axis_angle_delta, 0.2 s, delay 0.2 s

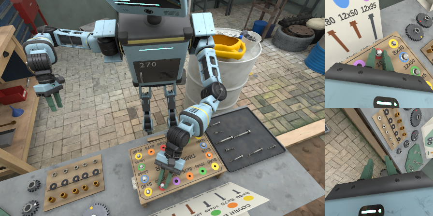R 344 -498 267, 43 0 -90, 89 -16 42, 33. L 701 -30 133, 63 -37 -69, -52 -86 -1, 19. Base. Camera 886 -35 838, -64 5 -77, 10 99 -2

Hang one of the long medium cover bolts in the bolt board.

right position: 0.0 0.0 0.0
left position: 0.0 0.0 0.1; rotation: -0.96 -0.28 -0.04 0.3; gripper: 3.4
base: 0.0 0.0 0.0
